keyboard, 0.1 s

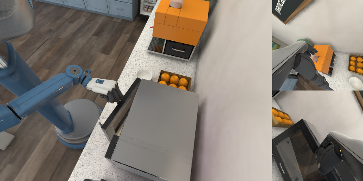R -89 750 403, 42 82 -40, 89 -45 2, 0, tips 30 62 114, 25 65 176, 9 62 106, -14 57 94, -32 55 84. L 145 251 910, 0 100 0, -89 0 -45, 136, tips 22 16 175, 30 -149 177, 6 -149 178, -18 -150 173, -40 -147 146. Camera 1017, 2 84 54, 100 -2 0

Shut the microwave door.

R> d6 s4 l1
